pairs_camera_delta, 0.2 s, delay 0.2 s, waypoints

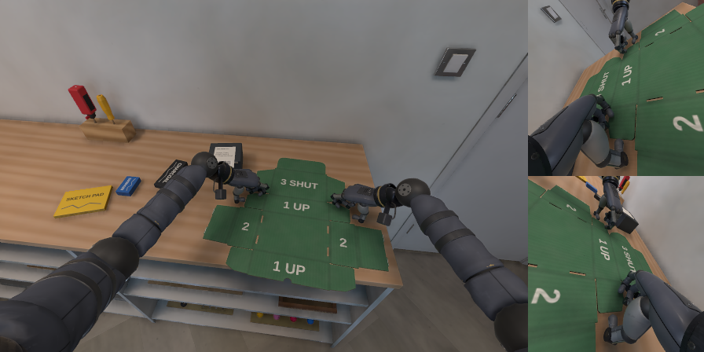R 262 120 765, -8 65 76, -75 -54 38, 27, tips 16 18 106, 16 76 108, 6 43 74, -10 40 66, -21 39 60. L -41 78 807, 11 67 73, -94 31 -14, 27, tips 15 -18 106, 16 -77 108, 6 -44 74, -10 -40 66, -21 -39 60. Base. Camera 622, 0 -71 -70

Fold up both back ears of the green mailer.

R: position x=-2 y=+4 z=+5 rotation rx=+0.1 ry=-0.1 rz=+0.5 grip=+1 thumb thumb_x=+1 thumb_y=-1 thumb_z=+1 index index_x=+0 index_y=+0 index_z=+0 middle middle_x=+0 middle_y=+1 middle_z=+0 ring ring_x=+0 ring_y=+0 ring_z=+0 little little_x=+1 little_y=+0 little_z=+0 | L: position x=+2 y=+5 z=+5 rotation rx=-0.4 ry=+0.3 rz=-0.2 grip=+1 thumb thumb_x=+2 thumb_y=+2 thumb_z=+1 index index_x=+0 index_y=+0 index_z=+0 middle middle_x=+0 middle_y=+0 middle_z=+0 ring ring_x=+0 ring_y=+0 ring_z=+0 little little_x=+1 little_y=+0 little_z=+0 | base forward=+0 left=+0 turn_left=+0.0
